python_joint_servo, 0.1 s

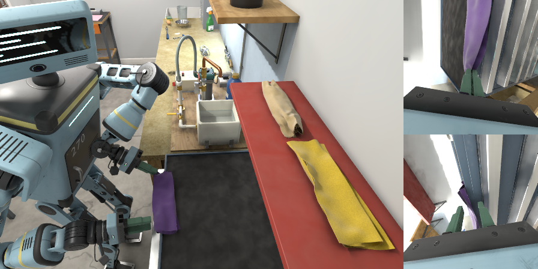R joints -18 25 4 140 -146 24 -100, 379 -244 12, 92 35 -17, -15 -6 -99, 34. L joints 119 -13 -121 126 43 -101 54, 354 -45 36, 85 -4 -52, -52 3 -85, 2. Torso joints 485. Base. Camera 590 -599 746, -6 74 -67, 100 9 0
right.servo_j([-0.307, 0.435, 0.069, 2.437, -2.550, 0.423, -1.750])
right.gripper.move(0.034)
left.servo_j([2.072, -0.233, -2.112, 2.195, 0.753, -1.765, 0.949])
left.gripper.move(0.002)
torso.move(0.485)
base.move(0.000, 0.000, 0.000)

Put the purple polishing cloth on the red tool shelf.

right.servo_j([-0.302, 0.419, 0.053, 2.433, -2.543, 0.421, -1.777])
left.servo_j([2.073, -0.235, -2.113, 2.202, 0.750, -1.775, 0.957])
left.gripper.move(0.000)
